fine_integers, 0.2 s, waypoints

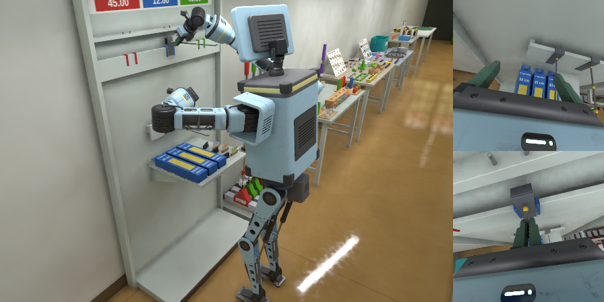R 614 4 662, 74 1 -68, 1 -100 0, 5. L 519 202 334, 76 0 -64, 1 -100 1, 110. Base. Camera -658 1318 961, 52 -72 -46, -81 -58 0
61406,426,66203,-28727,-141,-12626,519,51939,20218,33381,28450,182,13229,11000,0,0,0

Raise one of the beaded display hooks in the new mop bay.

62127,452,65403,-28695,-128,-12725,0,51892,20135,33429,28384,-36,13248,11000,44,35,-5
